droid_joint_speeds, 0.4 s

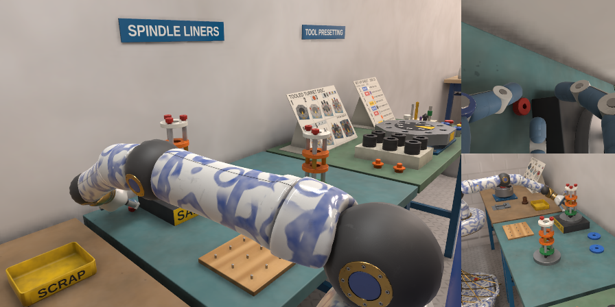R joints -12 79 -16 40 -59 39 158, 855 -81 875, 63 -61 -48, -42 -79 44, 38, tips 0 -27 146, 24 14 147, -24 13 146. Torso joints 519. Base. Camera -66 312 1289, 71 -64 -29, -68 -74 -4

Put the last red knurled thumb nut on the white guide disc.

[0.01, 0.02, 0.01, -0.04, 0.01, 0.01, -0.02, 0.73, 0.000, 0.000, 0.000, 0.000, 0.000, 0.000, 0.000, 0.000, 0.000, 0.000, 0.000, 0.000, 0.000]
